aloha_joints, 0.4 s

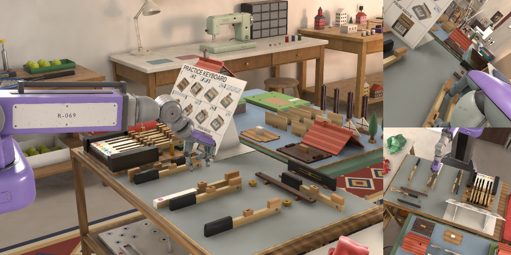R joints 2 82 8 7 -46 -11, 643 14 100, 0 0 -100, 99 11 0, 20, tips 15 21 122, 15 74 123, 6 36 87, -9 32 79, -18 32 70. Torso joints 687. Base. Camera -21 -1326 714, 41 86 -31, 90 -44 -4
[0.028, 1.436, 0.008, 0.114, -0.799, -0.185, 0.21, 0.015, 0.021, 0.122, 0.015, 0.074, 0.123, 0.006, 0.036, 0.087, -0.009, 0.032, 0.079, -0.018, 0.032, 0.070, 0.687, 0.000, 0.000, 0.000]

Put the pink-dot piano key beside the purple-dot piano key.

[0.042, 1.406, 0.011, 0.120, -0.771, -0.207, 0.21, 0.015, 0.021, 0.122, 0.015, 0.075, 0.123, 0.006, 0.036, 0.087, -0.009, 0.031, 0.078, -0.018, 0.032, 0.071, 0.687, 0.000, 0.000, 0.000]
